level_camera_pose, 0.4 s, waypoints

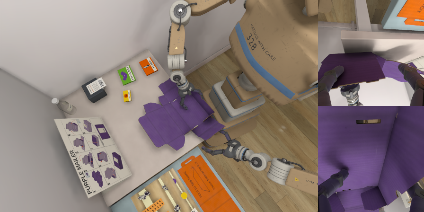R 131 944 352, 42 84 -34, 81 -18 55, 86, tips 0 -51 146, 0 51 146. L 199 891 132, -64 60 47, -66 -12 -75, 106, tips 0 61 146, 0 -61 147. Base. Camera 971, -7 94 34, 100 7 0
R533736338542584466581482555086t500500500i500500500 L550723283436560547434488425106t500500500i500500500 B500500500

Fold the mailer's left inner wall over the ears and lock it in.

R534738339545584468580478555071t500504501i500497500 L538728287449557564426509433103i500503501
